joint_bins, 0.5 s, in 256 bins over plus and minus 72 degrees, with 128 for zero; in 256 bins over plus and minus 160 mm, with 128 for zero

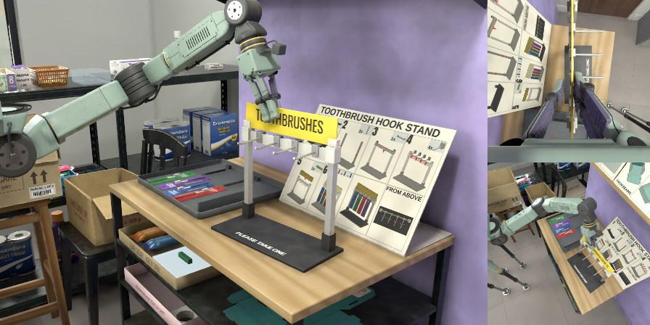R joints -10 110 66 61 76 96 15, 789 -311 1134, 12 -40 -91, -96 -28 -1, 16. Torso joints 618. Base. Camera 221 -1261 1350, 44 85 -29, 89 -46 0

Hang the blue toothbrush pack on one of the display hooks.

139 140 128 102 127 138 137 34 128 128 128 128
